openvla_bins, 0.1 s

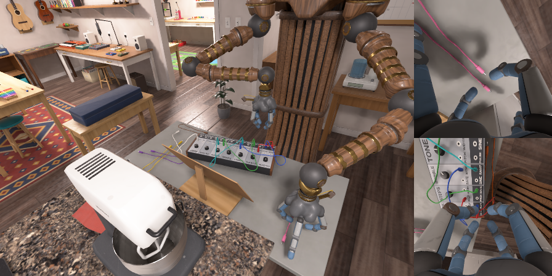R 314 -79 1208, 9 80 59, 92 -29 26, 36, tips 0 -27 179, 28 0 179, 0 28 179, -29 0 179. L 368 347 861, 9 80 59, 86 23 -45, 44, tips 0 32 163, 146 0 158, 0 -32 163, -146 0 157. Base. Camera 879, -9 -80 -59

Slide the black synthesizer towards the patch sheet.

121 126 141 128 128 128 35 128 129 128 127 128 128 128 127 128 129 128 128 128 128 128 128 128 128 57 128 128 128 128 128 128 128 128 128 128 128 128 128 128 128
